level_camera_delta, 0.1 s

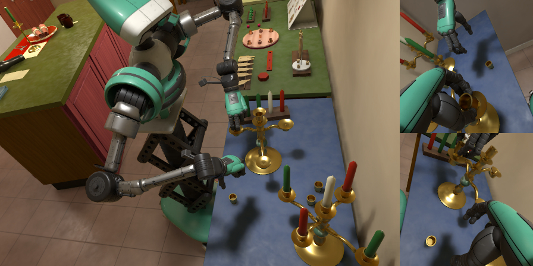R -68 816 576, 0 100 0, 66 0 75, 70, tips 15 4 125, 24 89 126, 6 89 125, -10 40 66, -21 39 59. L -30 774 798, 0 100 4, -8 -4 100, 23, tips 16 -28 124, 24 -67 125, 6 -66 124, -10 -40 60, -21 -40 54. Base. Camera 1022, -15 70 70, 98 22 0

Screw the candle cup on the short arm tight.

R501498500500500500500t500500500i500500500m500500500r500500500l499500499 L501499499499539501485t500489497i500505499m500505499r500500498l500500498
